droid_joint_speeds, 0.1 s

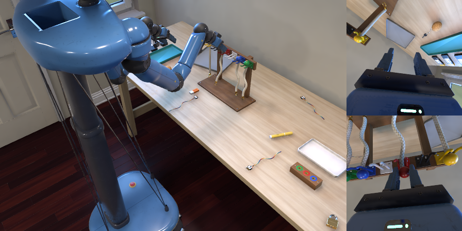R joints -22 36 85 -16 -81 20, 728 -15 301, 68 -1 -73, 1 100 0, 28. L joints 4 9 131 0 -98 28, 556 249 303, 67 5 -74, -41 86 -31, 55. Torso joints 778. Base. Camera -428 -1221 1288, 41 63 -66, 80 -60 -7

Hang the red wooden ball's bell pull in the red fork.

[0.03, -0.01, -0.11, 0.01, 0.12, 0.01, 0.78, -0.01, 0.00, 0.00, -0.01, 0.00, 0.00, 0.41, 0.000, 0.000, 0.000, 0.00]
